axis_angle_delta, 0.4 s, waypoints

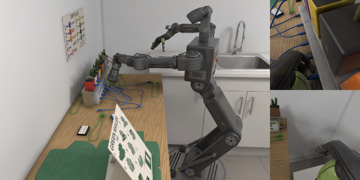R 430 -300 198, 11 41 -91, 96 -27 0, 96, tips 15 -12 123, 21 106 124, 4 106 125, -13 107 122, -28 104 102. L 652 185 20, 44 -1 -90, 39 -90 20, 7, tips 15 -31 106, 18 -61 108, 7 -45 63, -10 -43 56, -22 -42 51. Base. Camera -228 1675 764, 37 -83 -41, -92 -40 -1

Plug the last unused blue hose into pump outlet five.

right position: 0.0 0.0 0.0; thumb: 0.0 0.0 0.0; index: 0.0 0.0 0.0
left position: -0.2 -0.1 0.2; rotation: 0.05 -0.28 -0.96 0.6; gripper: 1.0; thumb: 0.2 0.1 0.0; index: 0.0 -0.3 0.0; middle: 0.0 0.1 1.0; ring: 0.0 0.3 0.8; little: 0.1 0.3 0.7
